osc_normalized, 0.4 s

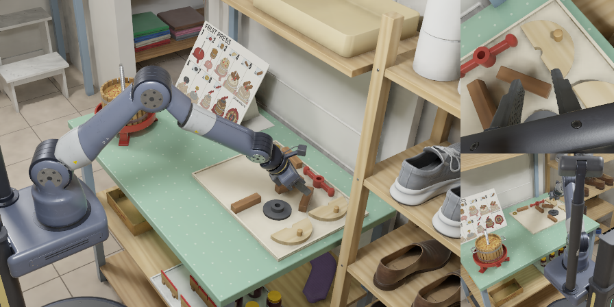R 680 -337 955, 62 -21 -75, -31 -95 0, 36. Base. Camera -313 -1351 2093, 47 66 -59, 82 -57 2

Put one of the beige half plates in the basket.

[0.129, -0.332, -0.079, -0.038, -0.071, -0.037, 0.35, 0.000, 0.000, 0.000]
